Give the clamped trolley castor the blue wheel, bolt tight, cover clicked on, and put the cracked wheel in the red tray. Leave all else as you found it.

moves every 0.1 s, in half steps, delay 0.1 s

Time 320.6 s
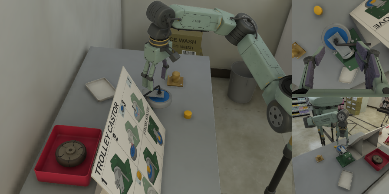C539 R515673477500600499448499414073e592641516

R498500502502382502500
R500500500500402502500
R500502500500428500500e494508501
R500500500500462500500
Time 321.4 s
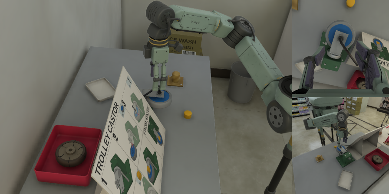C539 R515673478500600499522499403073e591644516

R500514500
R500530500
R500530500
R500520500500504500460
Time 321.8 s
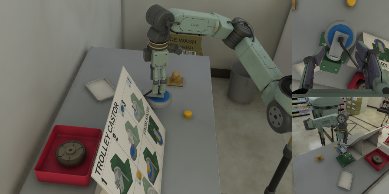C539 R515677477500600499522499403073e591646517

R500510502500524500460
R499504506500550500460
R502500512500582500460e520468495
R504500516500606498460
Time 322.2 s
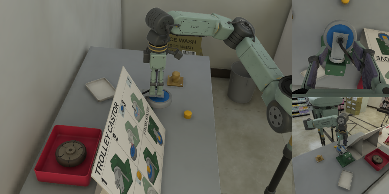C539 R515678479500600499479499402048e593644517

R506500515500620498460
R508500515500622500460
R514500512500622500465
R515498508500622500500e524480497
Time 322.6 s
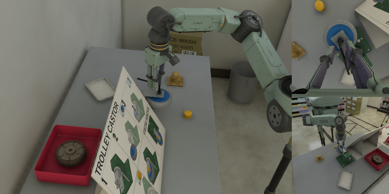C539 R517678482500600500417500444017e599636516

R515500504500622498500e520486497
R516500502500620498500e514498502
R516500498500620498500e511508507
R515500494500622500500e513502504
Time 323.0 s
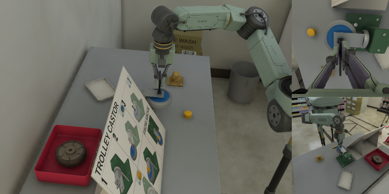C539 R520678482500600500407500538005e602635516

R515502490500620500500e510498501
R513502488500620498500e510490497
R508502487498620498500e502498500
R506502485498620498500e496504502
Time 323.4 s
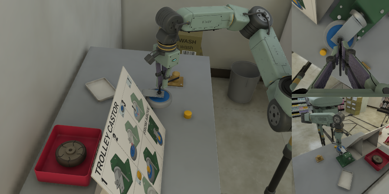C539 R523678480499600500459500591005e604634516

R502502484498620498500e494502501
R498502482498622498500e490502499
R494502483498624498500e484510500
R490502485500624498500e484508500
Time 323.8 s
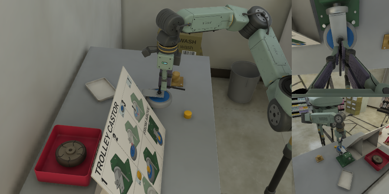C539 R522678476500600500553500585005e602634516

R488504487498620500500e486504498
R485504492500620500500e486504498
R483504494500622500500e487498496
R482504498498622500500e486502498
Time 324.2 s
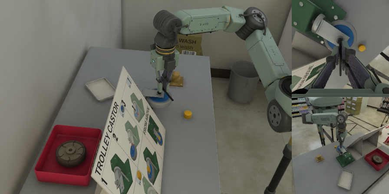C539 R520678474500600500599500515005e599634515

R482504502500622500500e491492495
R482504504500618500500e493494495
R487504506500600500500e494500497
R491504505500572502510e498498498
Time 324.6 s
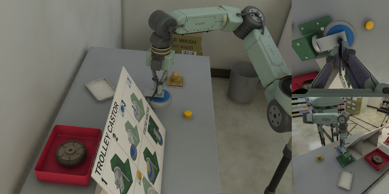C539 R517679475500600500585500448005e597633514

R495502505500540500508
hold
hold
R500500500
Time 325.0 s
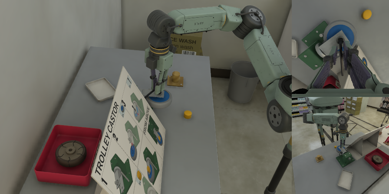C539 R516679475500600500575500433014e597632513

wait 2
R500478500500500500540
R500458500500496500540
R500464500500476502540
R500486500500450502540
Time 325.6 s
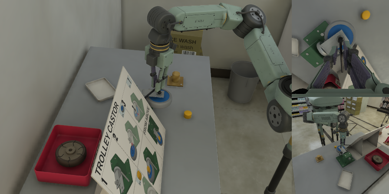C539 R516673475500600500577500436014e597631512

R500500502500418500540
R498502502500392500540
R498502502500380500540e476552515
R500500502500380500540e481540510
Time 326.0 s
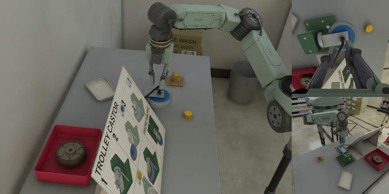C539 R516673476500600499600500493032e593639515

R500500500500378502540e490516503
R498500500500378502534e502496500
R498500502500376502500e500500500
R498500502500376502500e500500500
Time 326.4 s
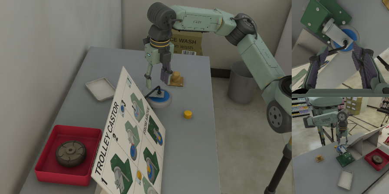C539 R516673476500600499570501572067e592641515

R500500502500378502500e498504500
R500500502502380502500e502494498
R500500502502378500500e496504501
R498500502500378500500e500498500
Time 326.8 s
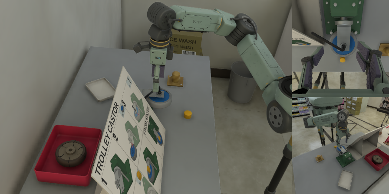C539 R516673476500600500478500597079e592641515

R498500502498380500500e498502500
R500500502500380502500e504494499
R500500500500380502500e498504500
R498500500500380502500e500496498
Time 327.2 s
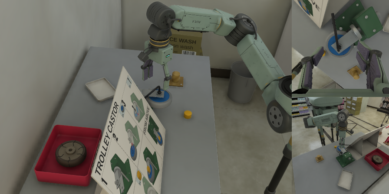C539 R516673477500600500412500547079e592641516

R498500502500376500500e496506501
R500500502500378502500e500498500
R500502502500380502500e502498500
R498500502500378502500e500496498
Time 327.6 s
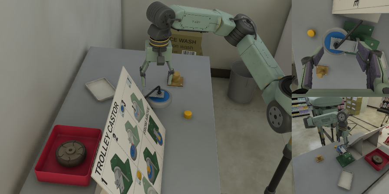C539 R515673477500600499408499461079e592641516

R498500502500380500500e498500498
R498500500500378500500e498502500
R500500500502378502500e498502500
R500500502500382502500e500500500
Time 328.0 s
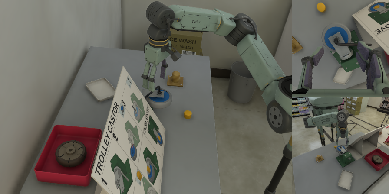C539 R515673477500600500471500404079e592641516

R500500502500404500500
R498500502500428500500
R498500498500462500500
R500500500500486500500
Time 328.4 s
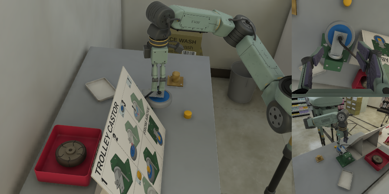C539 R515673477500600499522499402079e591644516

R500500500
hold
R500504500
R500516500
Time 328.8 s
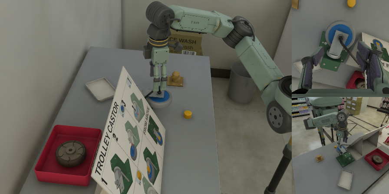C539 R515673477500600499524499403079e591644516

R500528500
R500530498
R500520500500504500460
R501510504500524500460
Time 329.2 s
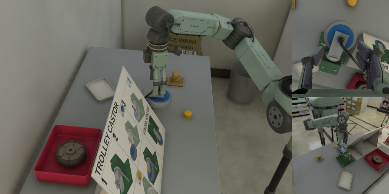C539 R515678477500600499523499403079e591646517

R499502508500550500460
R502500512500582500460e520468495
R504500514500608500460
R506500515500618500460
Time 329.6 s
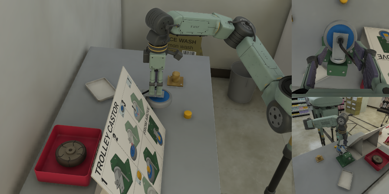C539 R515679479500600500470500404052e595641517

R508500513500622500460
R511500511500620498460
R515500508500620498466e522484499
R517500506500622500500e519498504
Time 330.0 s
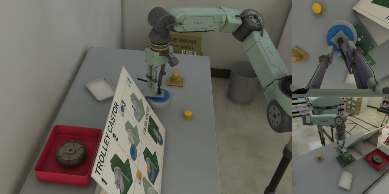C539 R517679482500600500407500462016e600635515

R516500502500622500500e519500504
R516500498500622500500e515502504
R516500496500624500500e514494500
R513500492498622498500e510496501
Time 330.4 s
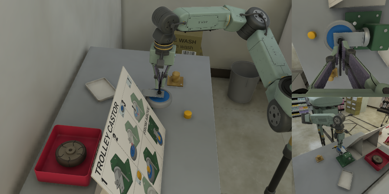C539 R521679482499600500411499546005e603635516

R511500489498622498500e510490497
R508500487498620498500e502498500
R506500485498620500500e498506502
R502500484498622500500e496504502
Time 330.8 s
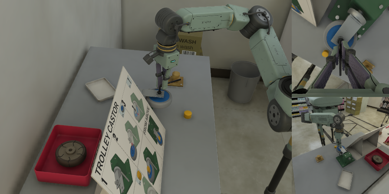C539 R523679479500600500478500598005e604634516

R498502484498624500500e492504501
R494502485498622500500e486508502
R492502485498622500500e486508500
R488502487500624500500e486504498
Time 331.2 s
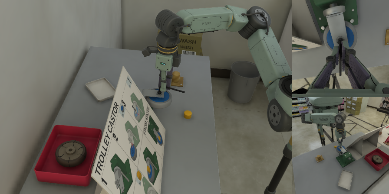C539 R522679476500600500561500579005e602634516

R487502490500622500500e486504498
R485502494498620500500e486502498
R484502498498622500500e486506500
R484502500500622500500e491492493
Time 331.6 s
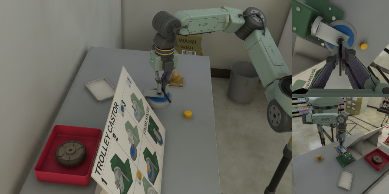C539 R520679474500600500599500514005e598635515

R484502504500616500500e491496495
R487502506500596500500e496498497
R491502505500572500510e499492496
R494502503500540502508e503490496
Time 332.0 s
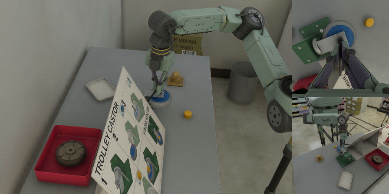C539 R517679475501600500582499442005e597633514

hold
R500500502500502500500
hold
hold
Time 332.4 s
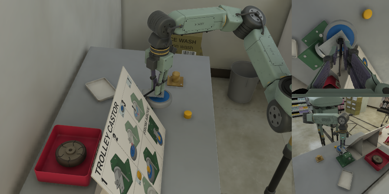C539 R516679475500600500574500433014e597633513

hold
R502476498500500500540
R502456500500496500540
R500464500500474500540
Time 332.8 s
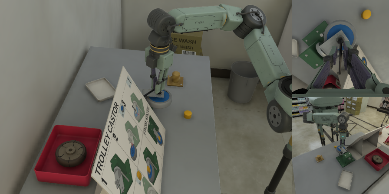C539 R516673475500600500576500435022e597631512

R498488500500450500540
R498502500500418500540
R500500502500392502540
R500500502500380502535e478550517
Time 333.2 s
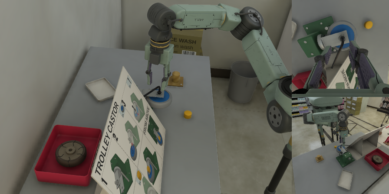C539 R516673475500600499599500483052e595636514

R498502502500380500500
R498502500502378500500e488518503
R500500502502380502500e500502500
R500498502500378502500e504496499
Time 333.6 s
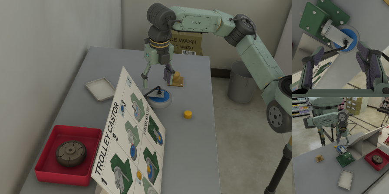C539 R516673476500600500570500572078e592641516

R498500502500378500500e504494499
R498502502500378500500e500498500
R500500500500380500500e500500500
R500500502500378502500e498504500
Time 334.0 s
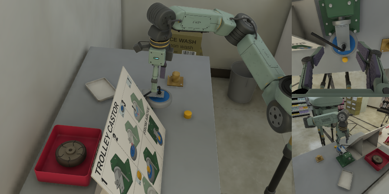C539 R516673476500600500500500600078e592641516

R498500502500380502500e506494499
R498500502500378500500
R500498502500376500500e500498500
R498500500500378500500e500500500
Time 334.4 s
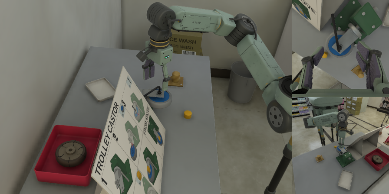C539 R516673477500600500416500555078e592642516

R500500502500378502500e506490497
R498500500500380502500e500506502
R500500502500380502500e500498500
R498500502500378500500e496504501
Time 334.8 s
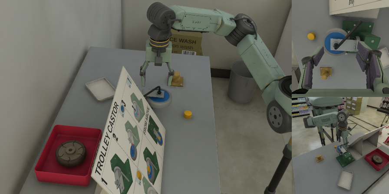C539 R515673477500600500404500471078e592641516

R500500502500378500500e498498498
R498500500500380500500e502496498
R500500502500378502500e502496500
R500500502500376502500e496510502
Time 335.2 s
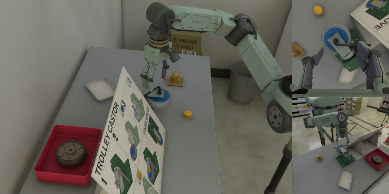C539 R515673477500600499460499408078e592641516

R498500502500384502500e498502500
R498502500500402500500
R500500500502430500500
R500500500500462500500
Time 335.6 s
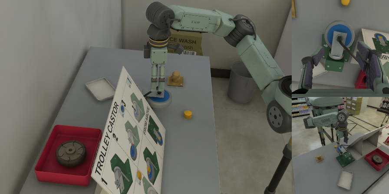C539 R515673477500600500522500402078e591643516

R500500500500484500500
hold
hold
R500516500e506502503
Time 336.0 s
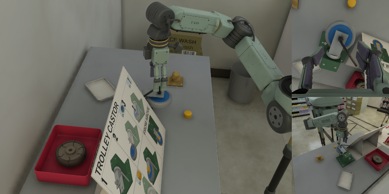C539 R515673477500600499525499403078e591644516

R500530500
R500530500500502500500
R498520500500506500460
R499510504500524500460
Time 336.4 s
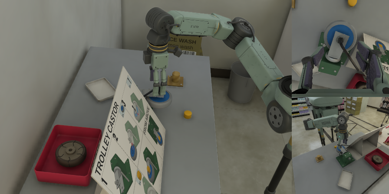C539 R515678477500600500523500403077e591646517

R499504508500550500460
R502500512500584500460
R504500514500608500460
R506500515500620500460e529458492
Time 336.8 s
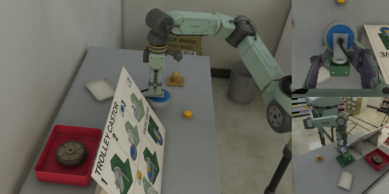C539 R515679479500600500470500405047e594642517

R510500513500620500460e531454490
R511500511500620500462e528470494
R513500508500620500500e520488499
R515500506498620498500e518496502
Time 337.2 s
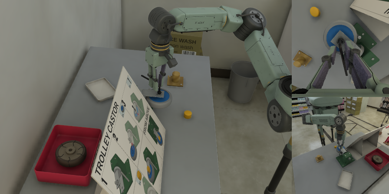C539 R517679482500600500407500462011e600635515

R516498502498620500500e518496502
R518498498500624500500e515502504
R517498494500624498500e514492500
R515500492500624498500e510494501
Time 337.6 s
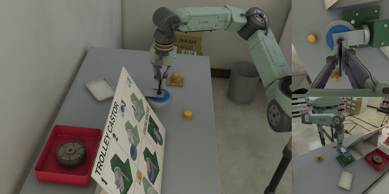C539 R521679482499600500417500556005e603635516

R513500488500622498500e506496499
R510500485498622498500e502500500
R506500483498620498500e498500500
R502500484498620498500e496498499
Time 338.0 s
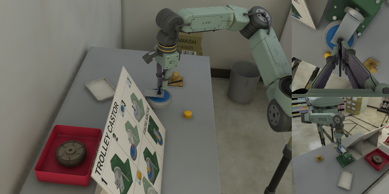C539 R523679479500600500490500600004e604634516

R498502482498622498500e490502499
R494502483498620500500e486510502
R492502485500620500500e486508500
R488502487498622500500e484506498
